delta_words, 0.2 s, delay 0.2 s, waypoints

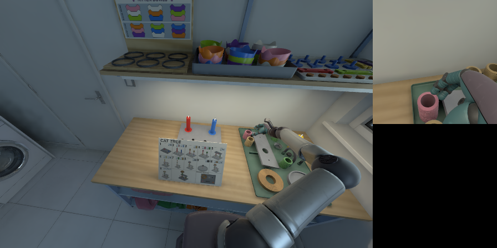R 518 690 647, -46 82 34, 59 0 81, 66, tips 14 6 124, 24 87 125, 6 88 125, -10 40 66, -21 39 60. Base. Camera 861, 0 69 73, 100 0 0

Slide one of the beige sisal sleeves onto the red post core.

R right 10 down 59 near 5 tipaway 1 cw 1 tipleft 1 open 1t500500500i500500500m500500500r500500500l500500500 B500500500
